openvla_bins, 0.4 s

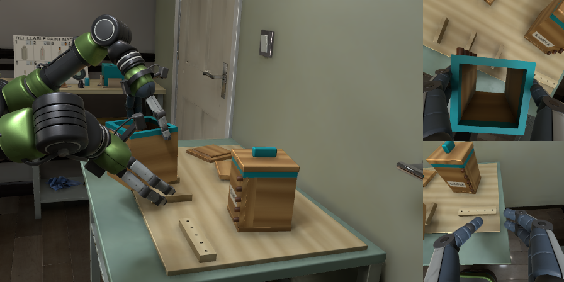R -95 85 823, 67 58 46, 37 28 -89, 36, tips 0 -27 146, 12 26 147, -12 26 147. L -146 -33 1090, 18 88 44, 62 25 -74, 121, tips 0 68 146, 12 -70 147, -12 -70 146. Base. Camera 1296, 6 -96 -28

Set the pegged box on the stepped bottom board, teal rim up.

133 132 127 128 128 129 73 128 128 128 128 128 128 128 128 128 133 131 126 129 128 129 215 128 128 128 128 128 128 128 128 128 177 83 98
